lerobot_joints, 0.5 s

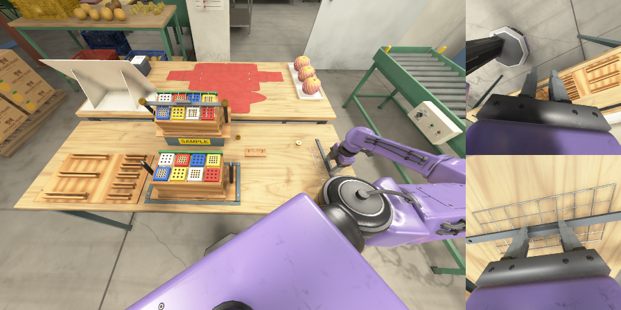R joints 81 125 68 105 -73 -71 -61, 190 -627 14, 0 0 -100, -87 49 0, 60. L joints 129 99 84 131 2 -163 41, 309 384 322, 0 0 -100, 94 35 0, 26. Torso joints 770. Base. Head -31 57. Camera 111 -36 666, 47 -28 -83, -51 -86 0
{"right_j1.pos": 81.0, "right_j2.pos": 124.8, "right_j3.pos": 68.0, "right_j4.pos": 104.9, "right_j5.pos": -72.7, "right_j6.pos": -70.9, "right_j7.pos": -61.1, "right_grip.pos": 63, "left_j1.pos": 129.4, "left_j2.pos": 98.8, "left_j3.pos": 83.6, "left_j4.pos": 131.0, "left_j5.pos": 2.2, "left_j6.pos": -163.5, "left_j7.pos": 41.2, "left_grip.pos": 28, "t1.pos": 770.5, "forward.pos": 0.0, "left.pos": 0.0, "turn_left.pos": 0.0, "pan.pos": -30.7, "tilt.pos": 56.5}

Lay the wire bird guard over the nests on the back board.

{"right_j1.pos": 76.1, "right_j2.pos": 131.2, "right_j3.pos": 84.4, "right_j4.pos": 114.4, "right_j5.pos": -63.3, "right_j6.pos": -85.0, "right_j7.pos": -50.3, "right_grip.pos": 57, "left_j1.pos": 129.3, "left_j2.pos": 98.8, "left_j3.pos": 83.7, "left_j4.pos": 130.9, "left_j5.pos": 2.5, "left_j6.pos": -163.7, "left_j7.pos": 41.3, "left_grip.pos": 28, "t1.pos": 769.8, "forward.pos": 0.0, "left.pos": 0.0, "turn_left.pos": 0.0, "pan.pos": -30.7, "tilt.pos": 56.5}
